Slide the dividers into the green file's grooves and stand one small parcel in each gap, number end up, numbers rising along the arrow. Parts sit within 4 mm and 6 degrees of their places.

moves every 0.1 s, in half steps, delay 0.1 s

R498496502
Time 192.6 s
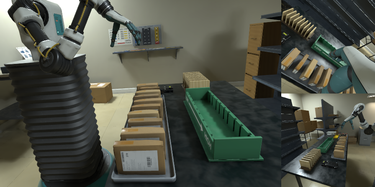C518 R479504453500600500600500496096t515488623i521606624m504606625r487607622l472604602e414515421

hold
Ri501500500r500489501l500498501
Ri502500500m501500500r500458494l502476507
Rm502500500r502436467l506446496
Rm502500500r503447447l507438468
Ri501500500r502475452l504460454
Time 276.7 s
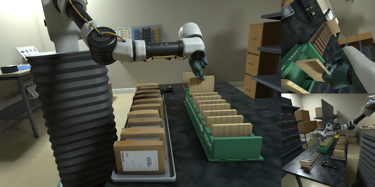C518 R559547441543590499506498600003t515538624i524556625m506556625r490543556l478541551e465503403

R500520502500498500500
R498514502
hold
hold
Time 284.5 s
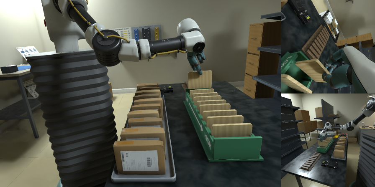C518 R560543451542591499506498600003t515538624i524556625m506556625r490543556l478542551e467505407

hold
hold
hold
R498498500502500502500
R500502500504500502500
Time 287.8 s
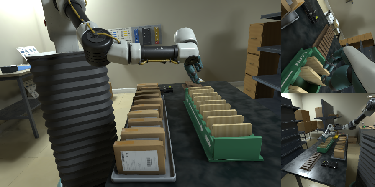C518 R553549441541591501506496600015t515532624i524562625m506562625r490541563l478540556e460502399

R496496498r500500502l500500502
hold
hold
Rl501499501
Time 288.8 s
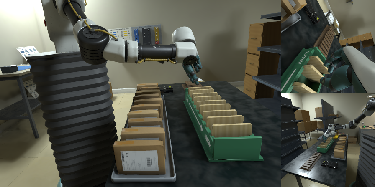C518 R552549440541591501506496600027t515522626i523575628m506553617r490541566l479539560e459501397

Rt500472496i494524495m501495466
Ri495512497m501501482
Rm501500492
hold
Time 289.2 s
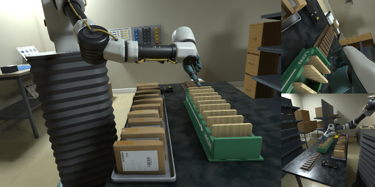C518 R552549440541591501506496600070t515489623i516605624m506544576r490541566l479539560e459501397

Rt500499500
hold
hold
hold
hold
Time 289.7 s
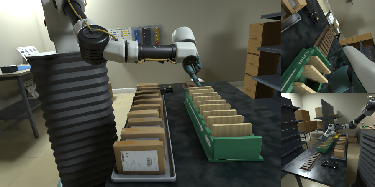C518 R552549440541591501506496600072t515488623i515606624m506543575r490541566l479539560e459501397

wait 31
R488488506t500503501i500494502
R476480511500498498500t500512502i500482502
R459478519500492490500t500511501
R445484524503486480500t500513500i500488500
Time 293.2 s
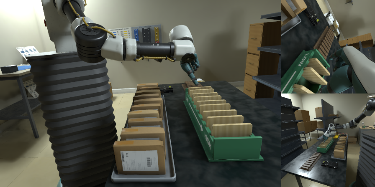C518 R549547441542591502505496600059t515494625i515594626m506543575r490541566l479539560e457499395

R441492524503480472500t500509499i500491499
R445496522503478470500t500511500i500489500
R453498521503478470500t500514500i500490500
R457500519503478470500i500495500
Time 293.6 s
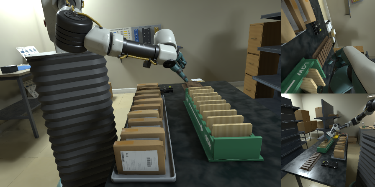C518 R538545445558581510491494599039t515508624i515580625m506543575r490541566l479539560e449490385

R460502517503478468500t500503500i500497500
R460504517503478468500t501505500i501492499m500500498r500500499l500500498
R455504519503478468500t500499500i500498500m500500499r500499500l500500499
R451504521501478468500t500506499i500494499m500500499r500500499
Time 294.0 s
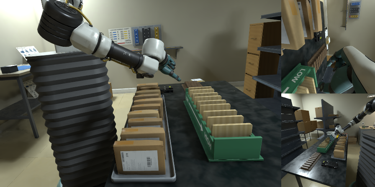C518 R530546449571567522474495597027t515516624i516573625m506543574r490541565l479539559e442484381

R443504526501482472500t499501500i499504500m500500501r500500501l500500501
R433504532501486478500t500501500
R431504534500492488500e480472487
R433508534e474486493
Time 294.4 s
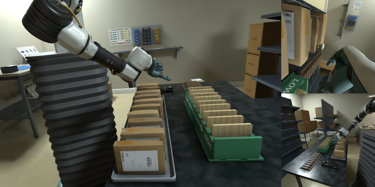C518 R518547454578554531463500593026t515518624i515575625m506543574r490540566l479539559e436481378

R439506532e464506499
R443504530e460510501
R443500528e454518505
R443504528
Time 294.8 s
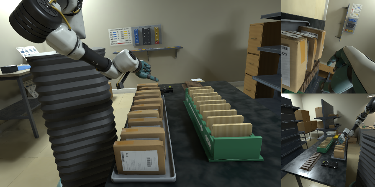C518 R506548460579553531463500593027t515518624i515576625m506543574r490540566l479539560e429480377

R439508532
R431512536
R431514536
R447514529
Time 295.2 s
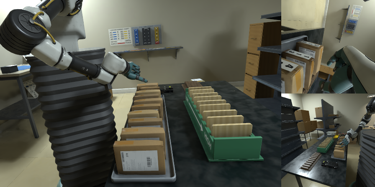C518 R492550466579552531463501593027t515518624i515576625m506543574r490540566l479539560e415488381

R469512519
R490508512
R500502506
hold
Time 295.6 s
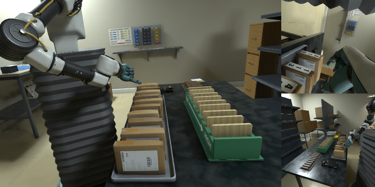C518 R486552469579553531463500593027t515518624i515576625m506543574r490540566l479539560e406493385

hold
hold
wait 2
R504500506
hold
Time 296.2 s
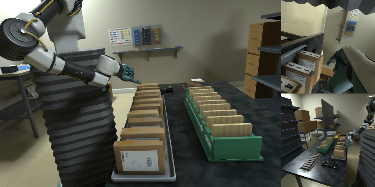C518 R486552469579553532463500593027t515518624i515576625m506543574r490540566l479539560e406492384

R504500506
hold
hold
hold
B500499499
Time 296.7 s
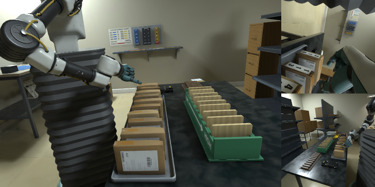C518 R487552469579553532463500593027t515518624i515576625m506543574r490540566l479539560e406493385

B498496496
B496491491
B494485487
B493480483
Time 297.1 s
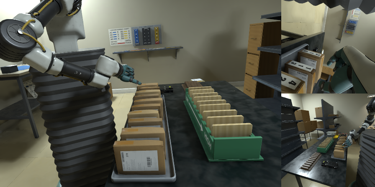C518 R486552465579553530464500593027t515518624i515576625m506543574r490540566l479539560e405493383

B491476479
B489472475
B487469472
B486467469
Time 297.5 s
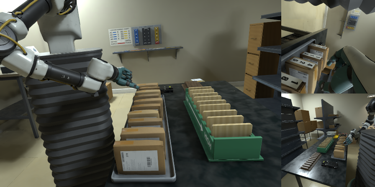C518 R484552447581553525471500596027t515518624i515576625m506543574r490540566l479539560e398493372

B486465467
B485462465
B484460464
B483460463
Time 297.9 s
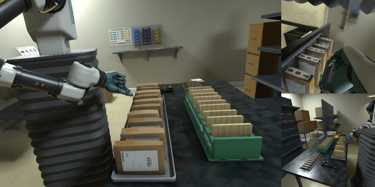C518 R478552422583553516481500598027t515518624i515576625m506543574r490540566l479539560e385493357

B483461463
B484461464
B485462466
B485463466
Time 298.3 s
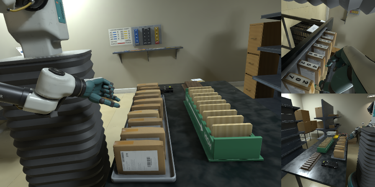C518 R469552396585553507492500600027t515518624i515576625m506543574r490540566l479539560e369493341

B486466469
B488470472
B489473475
B490476478
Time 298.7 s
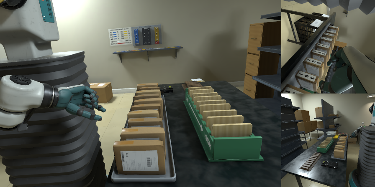C518 R459552374585553499501500600027t515518624i515576625m506543574r490540566l479539560e354493329

B492481482
B494485486
B496490491
B499495496
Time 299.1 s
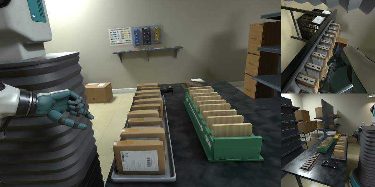C518 R452552363585553495506500600027t515518624i515576625m506543574r490540566l479539560e344493322

hold
hold
hold
hold
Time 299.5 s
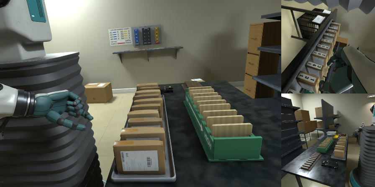C518 R453552363585553494506500600027t515518624i515576625m506543574r490540566l479539560e343493321

hold
hold
hold
hold
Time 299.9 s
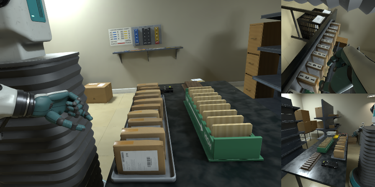C518 R452552362585553494507500600027t515518624i515576625m506543574r490540566l479539560e343493322

R514498512i500499500
R525498523t500505500i500496500m500500499r500500499
R541508535t500503500m500500501r499500500
R553520546t500505500m500500499
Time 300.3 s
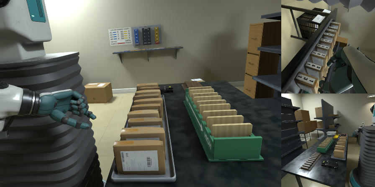C518 R455552365585553494507500600024t515520624i515574625m506543574r490540566l479539560e344496323

R563532552t500499500i500501500m500500501r500500501
R564540554t500505499i501495499m500500499r500500499l500500499
R551542543502498502500t499500500i500500501m500500501r501500500l501500500
R529538527t500506499i500495499m500500499r500500499l500500499
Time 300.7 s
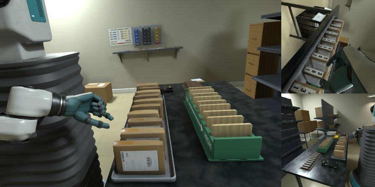C518 R467559375585552494507500600019t515523624i515571625m506543574r490540566l478539559e351515339

R512524510t500498501i500502501m500500501r500500501l500500501
R504510504i500501500
hold
Rt500498500
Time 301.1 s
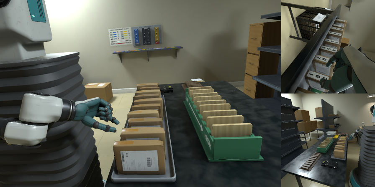C518 R469564377585553495506500600020t515522625i515572625m506543574r490540566l478539560e354521347

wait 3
R502498498
R500498498
hold
hold
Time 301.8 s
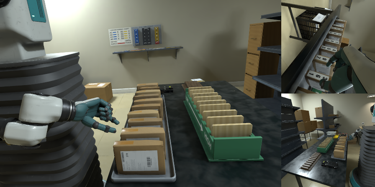C518 R469564377585553495506500600022t515521624i515572625m506543575r490540566l478539560e354521346

hold
R514502502
R526506503
R538512501
R544516501500502500500
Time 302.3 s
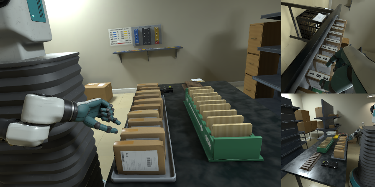C518 R471565377585553495506500600022t515521624i515572625m506543575r490540566l478539560e356522347

R544518499
R540516499
R532512499
R522508501t500506500i499495500
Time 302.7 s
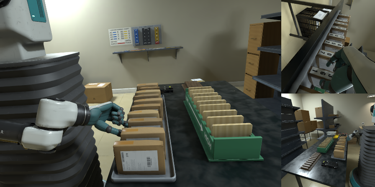C518 R480568377585553494507500600022t515521624i515572625m506543575r490540566l478539560e363527351

R514504498
Ri500495500
Rt500505500i500495500
Rt500501500i500498500
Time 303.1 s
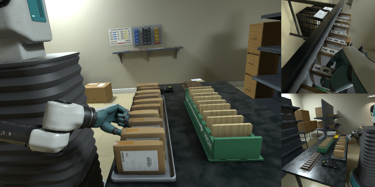C518 R483570376585553494507500600015t515526625i515569625m506543575r490540566l478539560e367528352

Rt501505499i501495499m500500499r500500499l501500499
Rt501507498i502492498m500500497r500500497l501500497
Ri501493498
R504492500t501508498i501492498m500500497r500500497
R512482500498500502500t500508498m500500497r500500497l501500497
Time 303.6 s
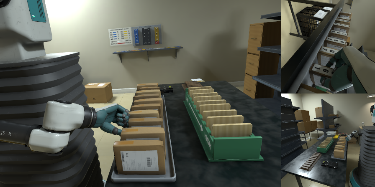C518 R483570376585553494507500600013t515527624i516567625m506543572r490540564l479539558e367528352

R522464501500500508500m500500497
R530448501502500516500m500500497r500500497
R538432499503500526500m500500497r500500497l500501498
R544424497503500534500
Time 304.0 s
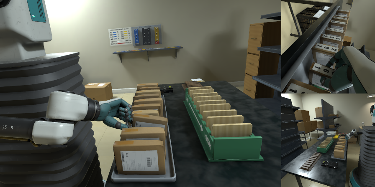C518 R486564376582557494507500600013t515527624i515567625m507543569r490540561l479539555e371528347

R548416495503500536500m500500497r500501498l500501498
R550408497503500534500
R552402497501500528500
R552398497501500518500m500501499r499501499l500501499
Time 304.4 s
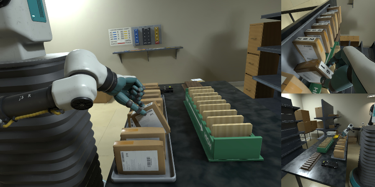C518 R495548375566575496507500600013t515527624i515567625m507543565r490541558l479540553e391526338

R554404494502500510500
R556416486502500508500
R561434478500500508500
R565450468500500506500
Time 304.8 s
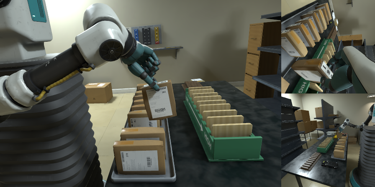C518 R506530373559581496507500600013t515527624i515567625m507544564r490541558l478541552e411522337

R571468456500502506500
R580482444500502508500
R584494438500500508500
R584504434500500508500
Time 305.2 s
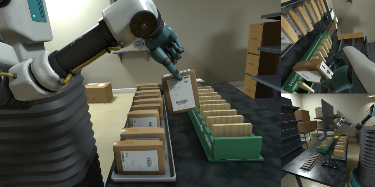C518 R521524364554584496507500600013t515527624i515567625m507544564r490541558l478541552e428515338

R576510438
R562512448500500502500
R545512463
R529512477498500500500
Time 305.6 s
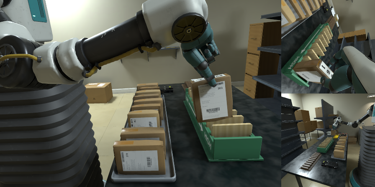C518 R537526352550587497507500600013t515527624i515567625m507544564r490541558l478541552e441505338

R514508488
hold
hold
Rt501508498r500501499
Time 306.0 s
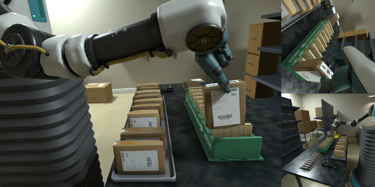C518 R541528348550587496507500600013t515527624i515567625m507544564r490541558l478541552e445501339

hold
hold
hold
R496496502
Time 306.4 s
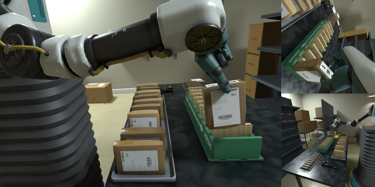C518 R541528348550587496507501600013t516527624i515567625m507544564r490542557l478541552e445501339

R496494502
R496494502
hold
hold
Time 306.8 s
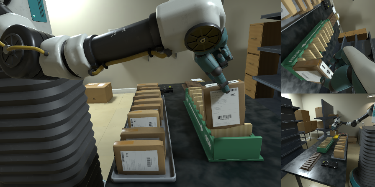C518 R541528348550587496507501600013t516527624i515567625m507544564r490542557l478541552e445502339

B500501500
B503509500
B507523500
B511537500
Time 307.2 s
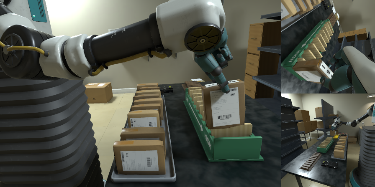C518 R541528349550587496507500600013t516527624i515567625m507544564r490542557l478541552e445502340

B513547500
B514550501
B513545501
B510534500
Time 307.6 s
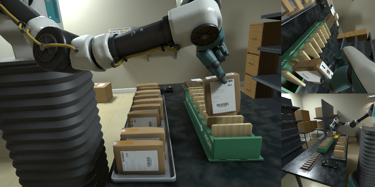C518 R548528369550587496507501600013t516527624i515567625m507544564r490542557l478541552e452502359

B506519500
hold
hold
hold
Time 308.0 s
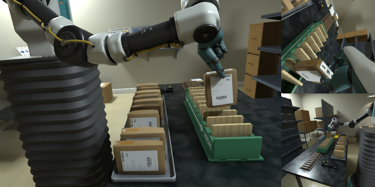C518 R552528379550587496507501600013t516527624i515567625m507544564r490542557l478541552e455502368

hold
hold
hold
hold
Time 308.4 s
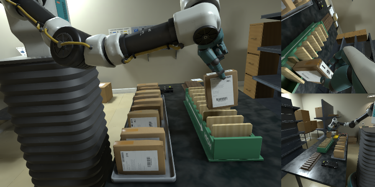C518 R551528377550587496507500600013t516527624i515567625m507544564r490542557l478541552e455502368

hold
hold
hold
hold
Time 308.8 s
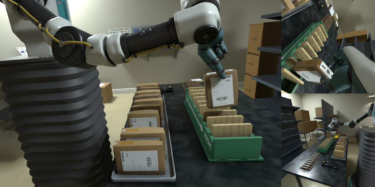C518 R551528377550587496507501600013t516527624i515567625m507544564r490542557l478541552e455502368

R496496502 B500500501
R492496496500502500500 B500498505
R484496488500504500500 B501496510
R481494481500506500500 B502494515
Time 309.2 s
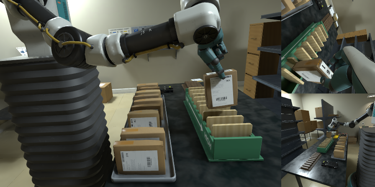C518 R551528378550587496506501600013t516527624i515567625m507544564r490542557l478541552e455502367

R477496477500508500500 B502493517
R477496479500508500500 B502493518
R477496481500508500500 B501493517
R480494485 B501494514
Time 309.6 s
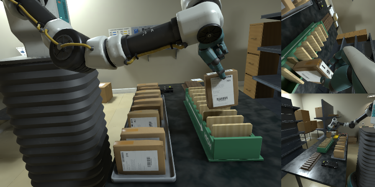C518 R552528377550587496506500600013t516527624i515567625m507544564r490542557l478541552e456504363

R484496492500504500500 B501496510
R490496496 B501498505
hold
hold
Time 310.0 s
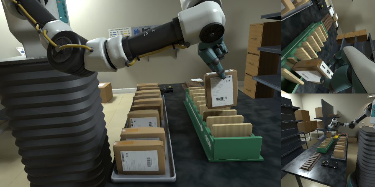C518 R552528378549587497506500600013t516527624i515567625m507544564r490542557l478541552e456505361

R498488502
R500480502500500502500
R506480502502500512500
R510488502505498524500
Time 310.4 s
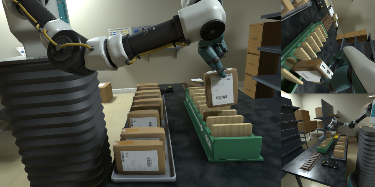C518 R552527378549587497506500600013t516527624i515567625m507544564r490542557l478541552e456504360

R510494502505498532500
R506498502505498532500
R502504502503498522500
R498508502
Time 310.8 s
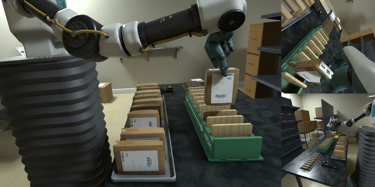C518 R553526378531595500505498600013t516527624i515567625m507544564r490542557l478541552e466496364

R496504502500500502500
R496498502
hold
hold
